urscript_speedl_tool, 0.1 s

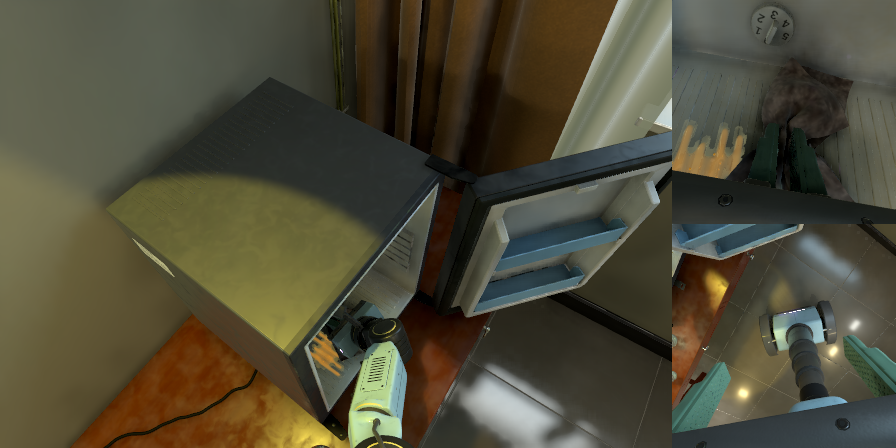R 443 474 244, 0 100 0, 99 0 17, 110. L -64 947 377, -57 65 51, 67 1 74, 12. Camera 1785, -5 83 55, 100 6 0

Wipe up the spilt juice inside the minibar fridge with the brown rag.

speedl(in_tool([0.000, 0.000, 0.000, 0.00, 0.00, 0.00]), a=5) # right
rq_move(0) # right
speedl(in_tool([-0.004, -0.120, -0.001, 0.53, 0.05, -0.46]), a=5) # left
rq_move(240) # left
